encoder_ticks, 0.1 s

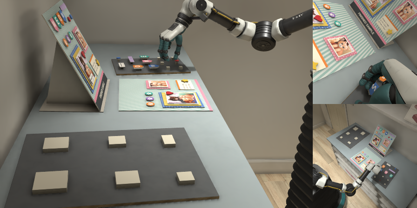R joints 36 48 84 59 -82 -21, 549 -492 70, 0 0 -100, 95 31 0, 28, tips 15 25 124, 23 68 125, 7 68 125, -10 40 66, -22 39 60. Torso joints 273. Base. Camera 1007 960 506, -25 -89 -39, -97 25 4
2462,2591,2998,2717,1113,1810,28,15,25,124,23,68,125,7,68,125,-10,40,66,-22,39,60,273,0,0,2048

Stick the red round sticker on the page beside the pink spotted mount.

2443,2678,2943,2839,1131,1710,28,15,25,125,23,69,126,7,68,126,-10,40,66,-21,39,60,273,0,0,2048
